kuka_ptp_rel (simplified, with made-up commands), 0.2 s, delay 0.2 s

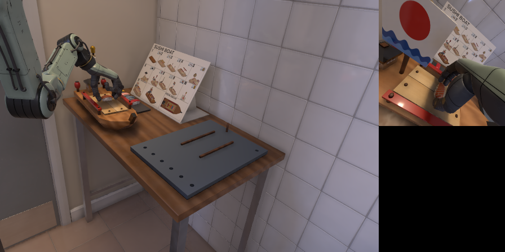R joints -72 8 101 -32 -86 53, 334 464 929, 4 1 -100, 96 26 4, 50, tips 19 22 148, 31 91 150, 8 91 150, -13 49 74. Torso joints 760. Base. Camera 230 -644 1372, 38 80 -46, 92 -37 10

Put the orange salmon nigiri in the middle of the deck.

PTP_REL {A1 0.11, A2 -0.02, A3 -0.36, A4 0.04, A5 0.37, A6 0.12}
GRIP(34.2)
